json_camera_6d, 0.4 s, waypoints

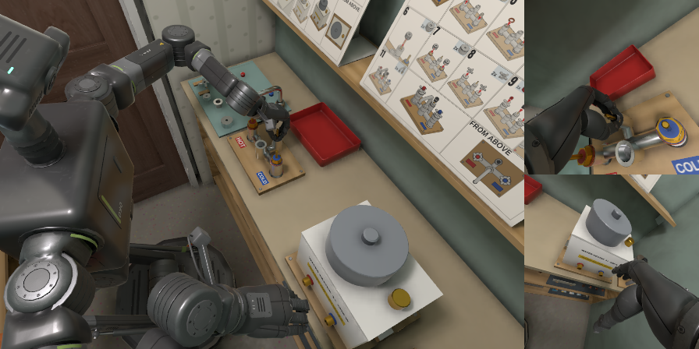R 8 247 556, 2 57 82, 99 -15 8, 96, tips 15 -12 123, 21 106 124, 4 106 125, -13 107 122, -28 104 102. L 48 -129 992, 2 57 82, -83 47 -31, 9, tips 15 -35 124, 24 -59 125, 6 -59 125, -10 -42 56, -22 -41 51. Base. Camera 834, -2 -57 -82
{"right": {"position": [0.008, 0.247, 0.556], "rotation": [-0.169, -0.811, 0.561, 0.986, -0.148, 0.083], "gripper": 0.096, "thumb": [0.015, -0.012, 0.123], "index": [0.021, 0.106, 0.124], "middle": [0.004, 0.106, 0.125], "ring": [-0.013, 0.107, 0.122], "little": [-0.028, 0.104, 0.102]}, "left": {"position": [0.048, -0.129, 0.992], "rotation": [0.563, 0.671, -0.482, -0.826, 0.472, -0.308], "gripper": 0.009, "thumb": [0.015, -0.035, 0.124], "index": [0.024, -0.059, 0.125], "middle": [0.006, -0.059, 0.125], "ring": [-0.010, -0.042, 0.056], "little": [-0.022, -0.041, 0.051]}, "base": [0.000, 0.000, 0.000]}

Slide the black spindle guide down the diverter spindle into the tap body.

{"right": {"position": [0.008, 0.247, 0.556], "rotation": [-0.169, -0.810, 0.562, 0.986, -0.148, 0.083], "gripper": 0.096, "thumb": [0.015, -0.012, 0.123], "index": [0.021, 0.106, 0.124], "middle": [0.004, 0.106, 0.125], "ring": [-0.013, 0.107, 0.122], "little": [-0.028, 0.104, 0.102]}, "left": {"position": [0.048, -0.127, 0.993], "rotation": [0.556, 0.675, -0.485, -0.831, 0.467, -0.303], "gripper": 0.012, "thumb": [0.015, -0.034, 0.124], "index": [0.024, -0.061, 0.125], "middle": [0.006, -0.060, 0.125], "ring": [-0.010, -0.041, 0.056], "little": [-0.021, -0.041, 0.052]}, "base": [0.000, 0.000, 0.000]}
